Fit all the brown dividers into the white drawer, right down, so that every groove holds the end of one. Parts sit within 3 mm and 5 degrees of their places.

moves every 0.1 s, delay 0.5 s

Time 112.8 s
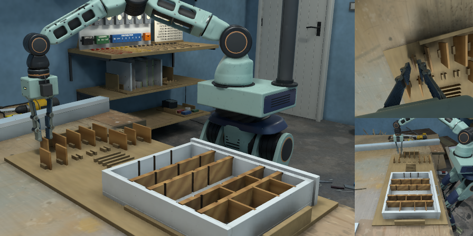C516 R393605572500600501570499572024e463500611

R500500500500501500500
hold
hold
hold
R500499500
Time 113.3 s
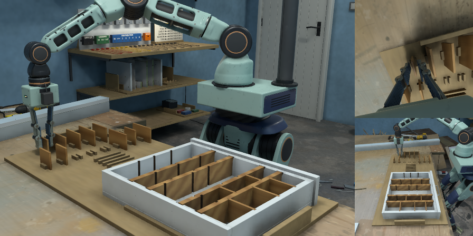C516 R393611572499600500570500572019e462502611

R500490500e501497504
R500478500
R500464500
R503455498
R511456490
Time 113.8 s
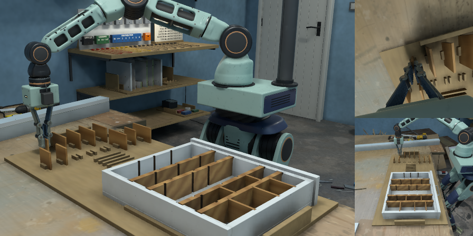C516 R393611572500600501570500571004e462502611

R521463481
R533475468
R543489460500499499500
R548497456
R551499453e515481483
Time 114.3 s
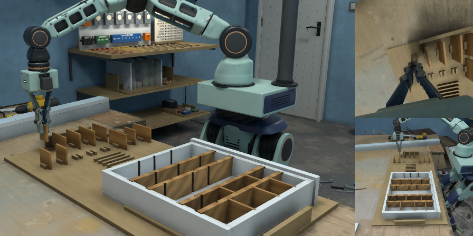C516 R394594571499600500571500571004e467492613

R551500453e513485482
R551500453e513487479
R551500453e513489476
R551500454e513492475
R551500454e513494473
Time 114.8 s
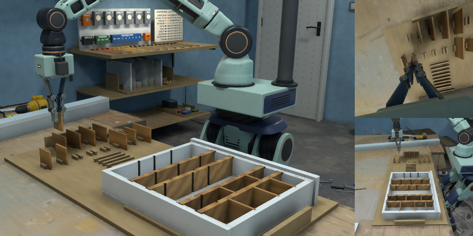C516 R415585552499600501570500571004e476478605

R550500454e513496472
R551500453e513498470
R551500452e513500469
R552500453e514503468
R551500453e514505467
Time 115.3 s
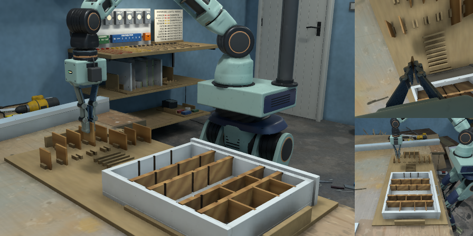C516 R443585527499600501570500571004e484473592

R550500454e515507467
R551500454e516509465
R552500453e518512464
R550500454e520514465
R550500454e522517464
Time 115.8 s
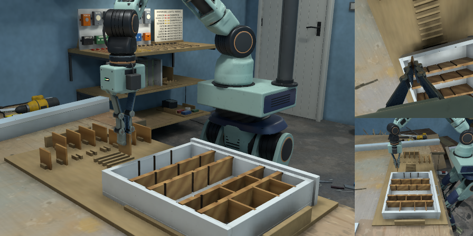C516 R471585502499600501570500571004e491473574

R547501457e522518466
R540502464e520517471
R532503472e517515477
R519504482
R509505492
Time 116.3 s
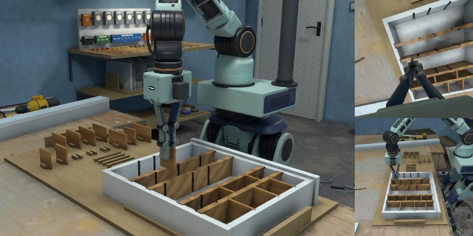C516 R496585479499600501570500571004e500479558

R503504497
R500502499
R499501500
hold
hold
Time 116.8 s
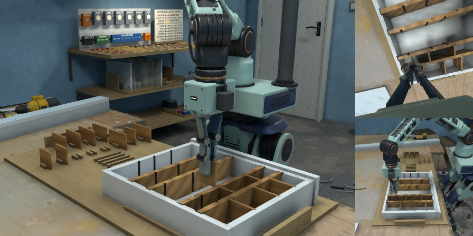C516 R516586461499600500570501571004e510488544

R500500500
hold
hold
R500507500
R500514500501501500500
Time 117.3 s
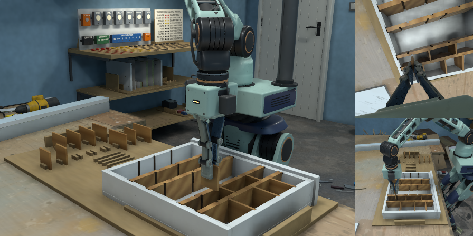C516 R517588461499600500570501572004e510488543

R500515500
R500511499500500501500
R500507500
R501504500
R501502500
R501501500
R500501500
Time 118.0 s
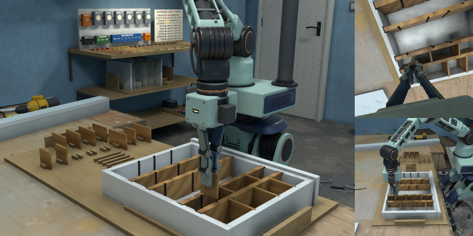C516 R516593461499600501570500571004e510491542

R499501499
R500501500
hold
R500500501
R499500500
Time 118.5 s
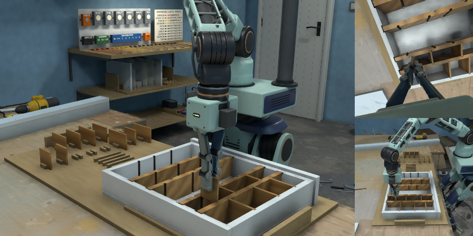C516 R517594461498600500570501571004e510491541

R499501499
hold
R501501500
hold
hold
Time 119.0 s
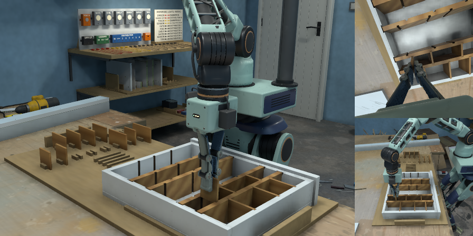C516 R516595461498600500570501571004e510491541

hold
R500505500
R500510500
R500516500
R500520500
R500520500
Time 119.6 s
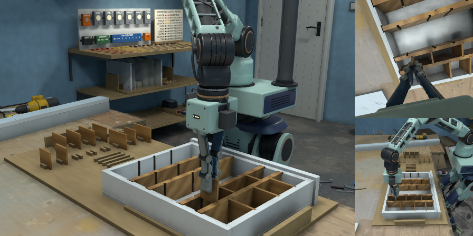C516 R517595461498600501570501571004e510492541

R500517500
R500513500
R500510500
R500506500
R500503500
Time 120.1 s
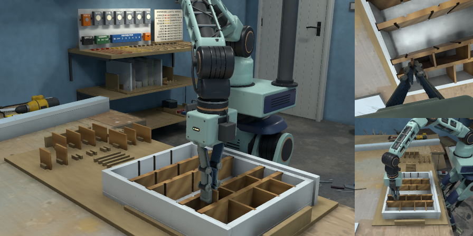C516 R517604461498600501570501571004e510496539

R500503500
hold
hold
R500500500500500500500
hold
hold
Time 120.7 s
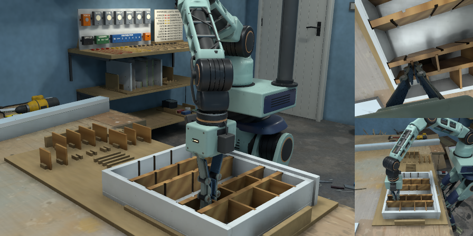C516 R516608461498600500570501571004e510498538

hold
R500501499500500500518
hold
hold
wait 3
R500496501
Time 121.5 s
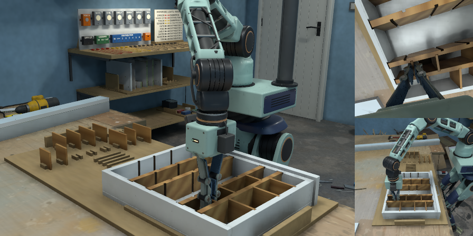C516 R517608461498600500570501571013e510498538

R500489501
R499480502
R498471506
R495469516
R491480532
R485490546
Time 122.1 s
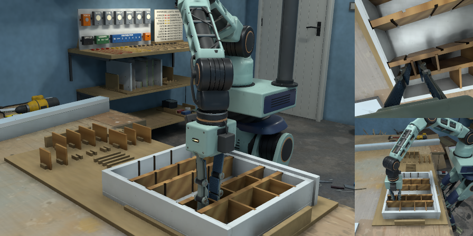C516 R517606461498600500570501571024e510496539

R482496556
R480499562
R480500564
R479500565e491475543
R480500564502500499500
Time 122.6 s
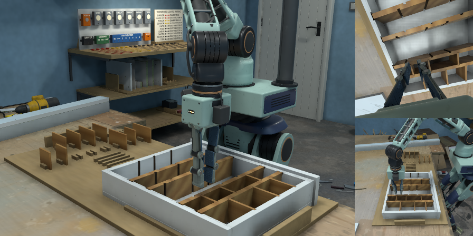C516 R512594474498600500570502571024e506481551

R479501564
R480500563
R480500564
R479500565
R479500564
